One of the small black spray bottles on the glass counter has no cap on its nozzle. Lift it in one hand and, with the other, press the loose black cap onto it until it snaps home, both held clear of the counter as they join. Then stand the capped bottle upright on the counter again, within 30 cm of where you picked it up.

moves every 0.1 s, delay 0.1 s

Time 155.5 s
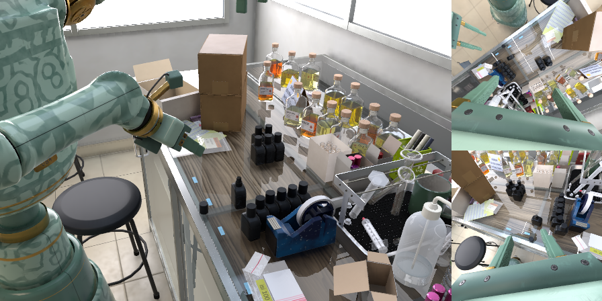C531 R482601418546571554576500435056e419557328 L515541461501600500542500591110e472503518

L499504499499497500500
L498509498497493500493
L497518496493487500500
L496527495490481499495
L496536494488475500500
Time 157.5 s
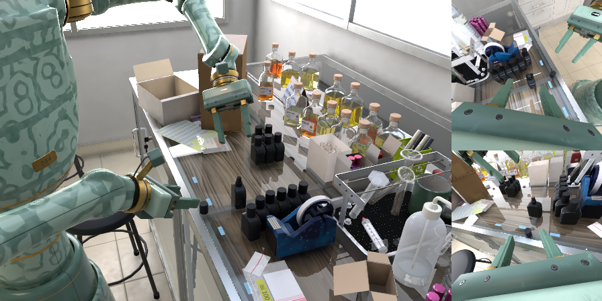C531 R480633418560551561571500430052e401589331 L507614447516567427405531508054e465542542

Re495507503 L498530497487486513500
L497528497488487513500
L497526497488488513500
L497521497490491510500
L498515498492494507500
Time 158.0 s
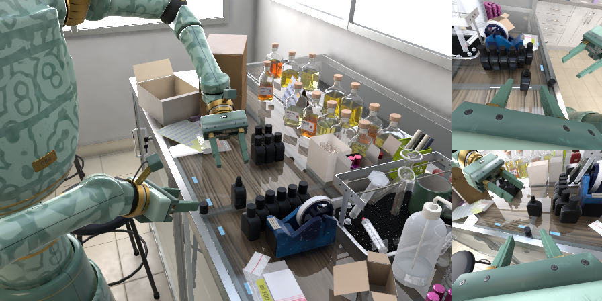C531 R479633418561550562571500430052e399592332 L506629445519554418402506481054e463557541

L499507499496497504500
L498506501
R502500503 L502501502499499500500
hold
hold
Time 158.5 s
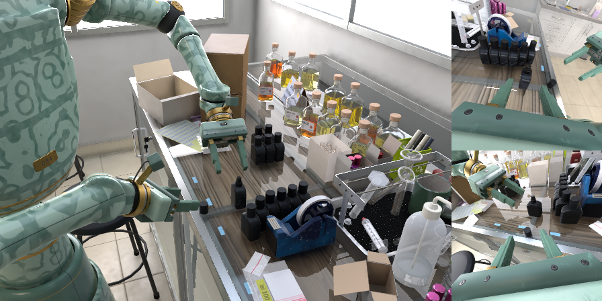C531 R480634418561550562571500430052e399592332 L506632445520550416403499476054e461564541

L499499499
R500500500
R500500501
hold
hold
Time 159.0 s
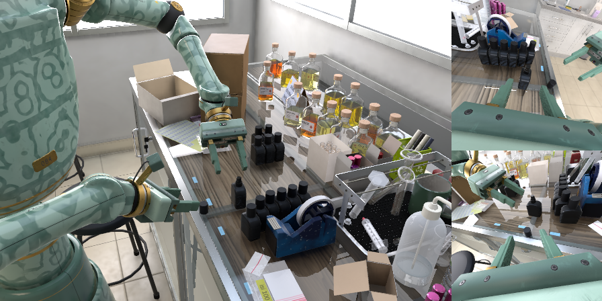C531 R480634418561550562571500430052e399592332 L505632444520550416403500476054e461564541

L500499500
R500497500e494503504 L500495500e498498501
R500489500e488503508 L500488500e495494501
R499480500e485498511 L499480500e494488501
R499474500e485493511 L499474500e494483502
R499474500e488490510 L499473500e494481502
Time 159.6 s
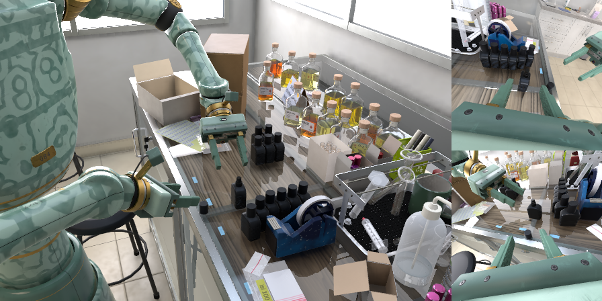C531 R480628418561550562571500430052e394591336 L505626444520550416403500476054e459559542

R500477500e491488509 L500477500e495483501
R500479500e492486508 L500479499e496484500
R500479500e493485508 L500479499e496484500
R499480500e493485508 L500479500e495485500
R499481500e493485508 L499482501e495486500
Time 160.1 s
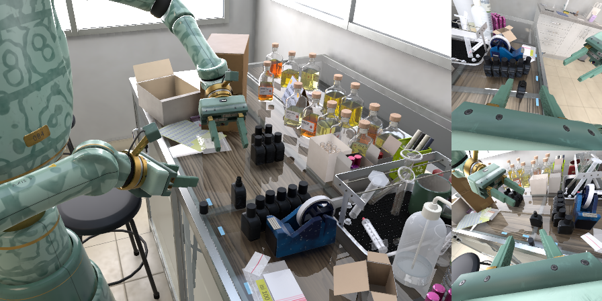C531 R480617418561550562571500430052e390585339 L506614444520550416403500476054e457552542

R499486500e492486509 L499486500e494490498
R500493500e494494509 Le495497498
hold
hold
hold
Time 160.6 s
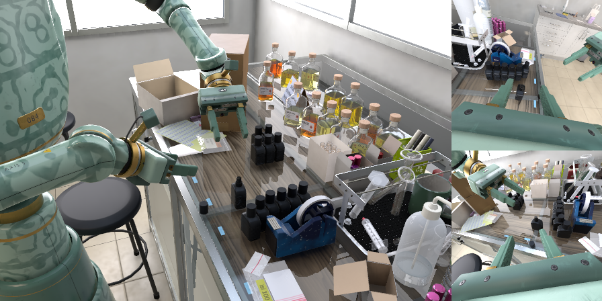C531 R480611418561550562571499430052e387581343 L505609444520550416403499476054e454549542

hold
R500505501 L500506499
R501514502 L501514497
R502527503500501501500 L502527494500501500500
R503537504 L504536492
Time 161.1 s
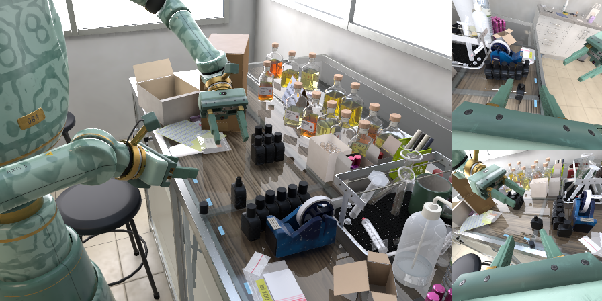C531 R480614418561550561571499430052e387581344 L506612444520550416403500476054e454551541

R503541505 L504540491
R504540506501500500500 L504539490500500499500
R506536508 L503535488
R508532510 L503531486
R510526511 L504526485
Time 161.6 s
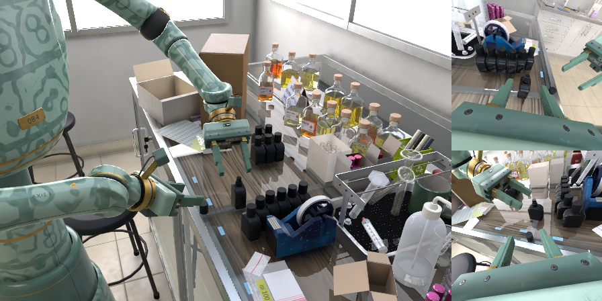C531 R483635422561550562571501429052e393583354 L508632438520549415403500478054e451570526

R511521511 L504521485
R511516511 L504514486
R510512510 L503510487
R507508508 L502506490
R504505505 L501504495
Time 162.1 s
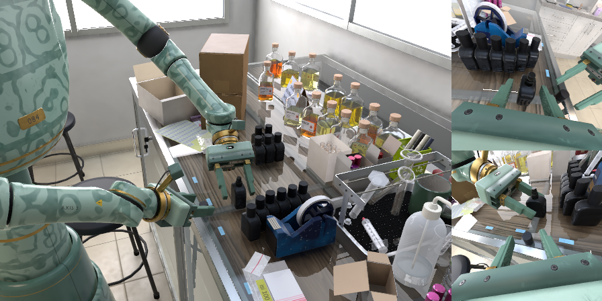C531 R488644427561550561571501429052e398583364 L510641431520549415403500477054e452575517

L500502498
hold
hold
L500499500
R500500500
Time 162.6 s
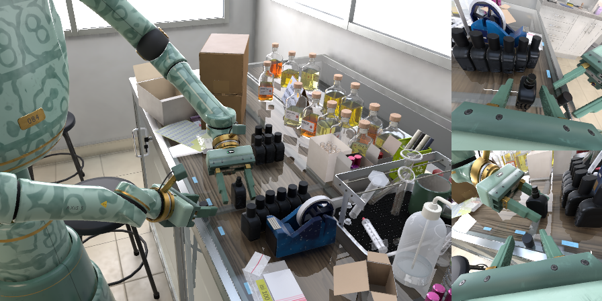C531 R489646428561550561571500429052e399583367 L510642429520550416403500477054e452576515

hold
R500500500500500500460 L500499500500500500460
R500499500500500500460 L500499500500500500460
R500499500500500500460 L500499500500500500460
R500499500500500500480 L499500500500500500490
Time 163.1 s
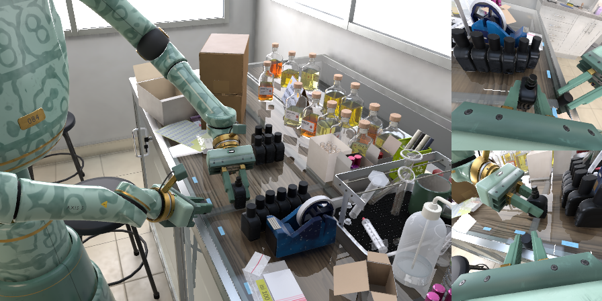C531 R489646428561550561571500429020e399583368 L510642429520550416403500477026e452576515

R499500500 L499500500500500500490
L499500500500500500490
hold
hold
R500496499
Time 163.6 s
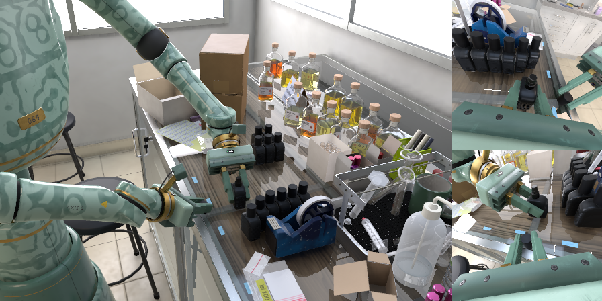C531 R489646428561550561571500429020e399583367 L510642429520550416403500477026e452576515

R499491498
R499481498e508489475 L500499500
R499470498500498499500 L500497500
R503461500500496500500 L499491502
R509454505500493500500 L498482504
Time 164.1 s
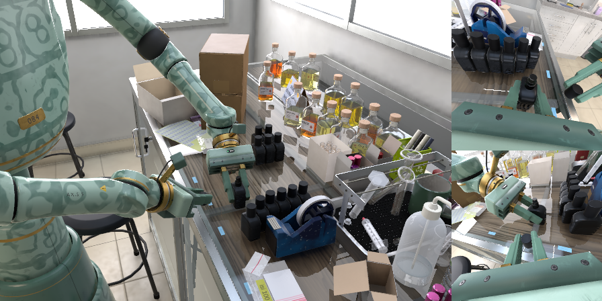C531 R489637427561550562572500430020e401579359 L510642429520550416403500477026e452575516

R517448510500490500500 L494474505500502500500
R522446513500487500500 L488469505500504500500
R523451515500487500500 L484473502500506501500
R521462516501489500500 L485482498500505501500
R515477514501493499500 L490490495500504500500
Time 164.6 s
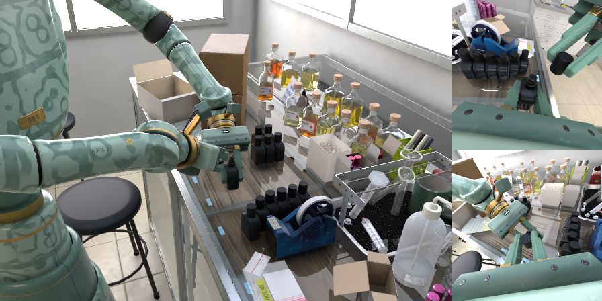C531 R499612432548550572583500445020e413566355 L505629431515551415402500482026e455567526

R509489511500497499500 L496495496
R505497506 L499498497
R502500502
hold
hold
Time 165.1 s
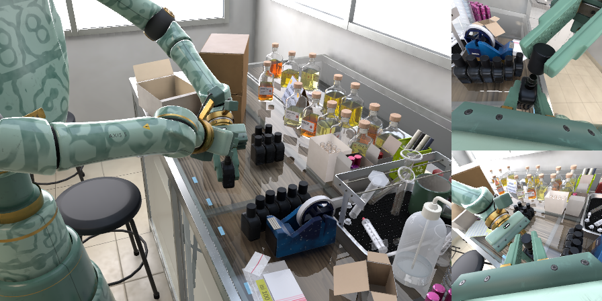C531 R503608436545550574586500448020e418563361 L503628430513551415401500485026e456565527

hold
hold
R500504499503500505500
R499509498505500510500
R499510499506500511500
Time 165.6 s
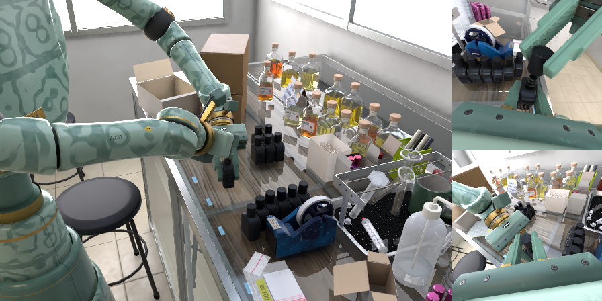C531 R503610436542550576585507449020e418563363 L503628430513551415401500485026e456565527

R500509500505500509500
R500509500503500505500
R499508500501500502500
R498505499
R497502498
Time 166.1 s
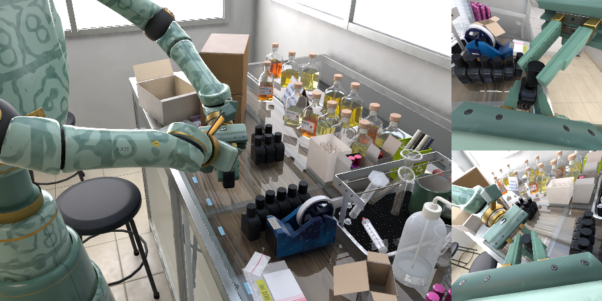C531 R503614436537549579584517449020e419563367 L503628430513551415401500485026e456565527

R499501501500501500500
R502501505500503501500
R504500503499503501500
R503500498499503500500
R501501494499504500500
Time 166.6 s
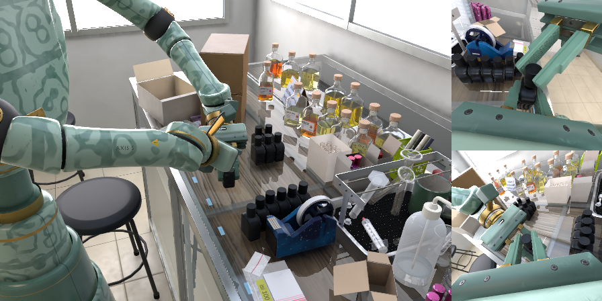C531 R504615436540550577582517446020e419564368 L504627430513550415401500485026e456565527

R499503494499505500500
R500502499499506500500
R501502504499506500500 L499499501499500500500
R498501504500502500500
R494500502501497500500
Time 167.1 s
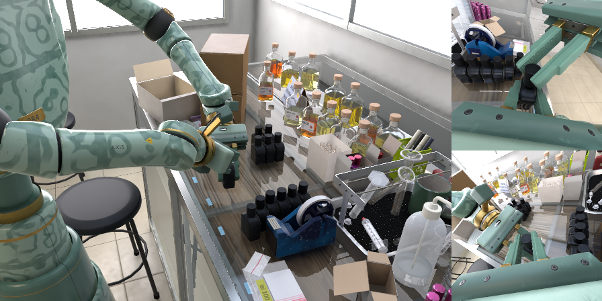C531 R504616436546551572577517439020e418565365 L504628430513550415401500485026e456565527

R493500502501494498500
R494501503500493497500
R495502504498493496500
R495502504497494495500
R497503503496498494500
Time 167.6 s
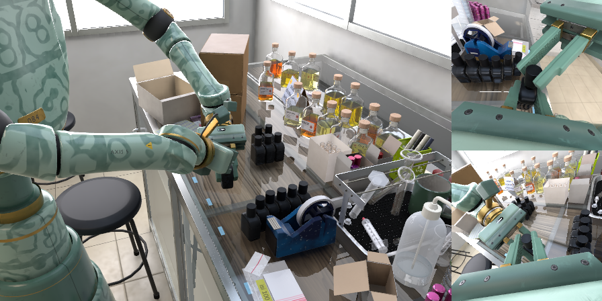C531 R503616436543550575583511446020e417565366 L503628430513550414401500485026e455566527

R498503501496503495500
R500502500497506496500
R500501500498506498500
R501502500499502499500 L501499500
R501501500500496500500
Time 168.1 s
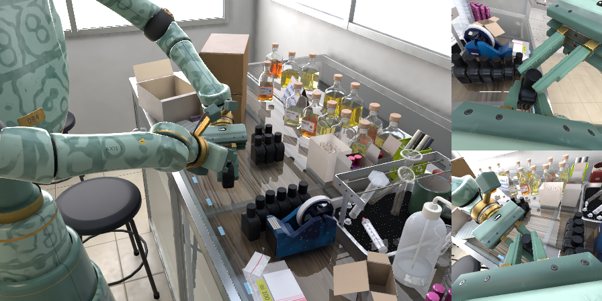C531 R503617436551551570580501440020e416566364 L503627430513550414401500485026e455566527

R500501500501493500500
R499501500500494500500
R499501500500496500500
R499500500
hold
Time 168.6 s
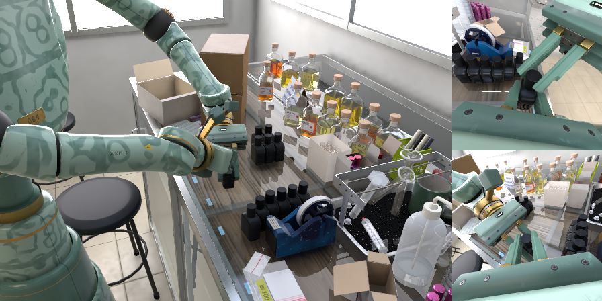C531 R503618436545550574585502447020e417566366 L503628430513550414401500485026e455566527

hold
R499504500
R499508500
R499511499
R499513499
